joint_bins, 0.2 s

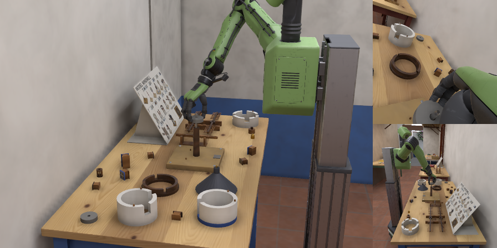R joints -40 127 131 -6 98, 399 -218 994, -5 5 -100, 73 68 0, 48, tips 15 12 124, 24 76 126, 6 76 124, -10 43 55. Torso joints 732. Base. Camera 100 1660 1643, 17 -93 -34, -98 -18 0

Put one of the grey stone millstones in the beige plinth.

128 128 128 128 128 89 128 128 128 128 128 128 128 128 128 128 128 128 112 128 128 128
